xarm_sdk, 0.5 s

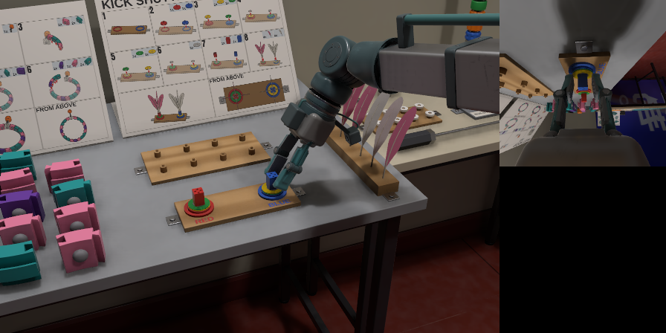R 691 297 44, 0 53 -85, -100 0 0, 32. Base. Camera -84 603 585, 81 -26 -53, -33 -94 -3
arm.set_servo_cartesian([690.5, 296.8, 44.3, 179.9, 32.2, -89.9])
arm.set_gripper_position(279)
base.move(0.0, 0.0, 0.0)

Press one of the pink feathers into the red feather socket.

arm.set_servo_cartesian([672.9, 240.0, 85.6, 179.7, 19.6, -89.9])
arm.set_gripper_position(146)
base.move(-0.2, 0.0, 0.0)
